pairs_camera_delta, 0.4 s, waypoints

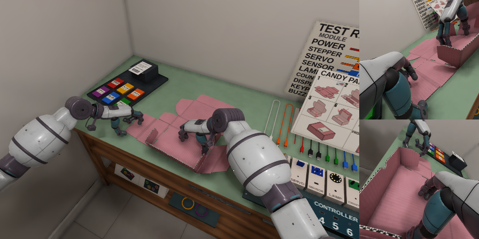R 59 107 918, -1 69 73, -73 -50 46, 92, tips 21 0 153, 30 113 154, 6 111 153. L -216 39 980, 28 62 73, -80 57 -18, 38, tips 23 -18 143, 22 -98 144, 9 -54 93. Base. Camera 1558, 1 -69 -72

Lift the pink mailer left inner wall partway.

R: position x=+2 y=+21 z=+19 rotation rx=-0.7 ry=+0.1 rz=-0.2 grip=-3 thumb thumb_x=+0 thumb_y=+3 thumb_z=+1 index index_x=+0 index_y=-1 index_z=+0 middle middle_x=+0 middle_y=+2 middle_z=+1 | L: position x=+6 y=-3 z=+11 rotation rx=-0.1 ry=+0.1 rz=-0.1 grip=+1 thumb thumb_x=-1 thumb_y=+0 thumb_z=+1 index index_x=+0 index_y=+0 index_z=+0 middle middle_x=+0 middle_y=+0 middle_z=+0 | base forward=+0 left=+0 turn_left=+0.0
